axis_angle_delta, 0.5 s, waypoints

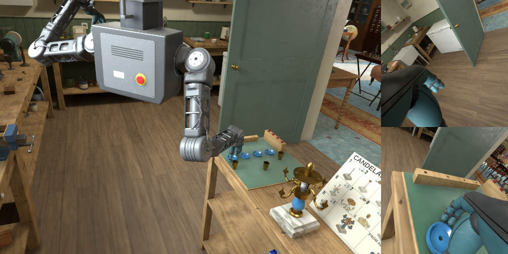R 328 -362 26, 0 1 -100, 100 3 0, 66, tips 15 6 124, 24 87 125, 6 87 125, -10 40 66. L 325 501 572, 0 0 -100, -100 0 0, 96, tips 15 12 123, 21 -106 124, 4 -106 125, -13 -107 122. Base. Camera -964 -666 861, 81 36 -46, 43 -90 6

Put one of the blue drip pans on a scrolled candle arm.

right position: 0.0 0.0 0.1; gripper: 4.6; thumb: 0.0 0.9 0.0; index: 0.0 -1.2 0.0; middle: 0.0 -1.0 0.0; ring: 0.0 0.0 0.0
left position: 0.0 0.0 0.0
base: 0.0 0.0 0.0
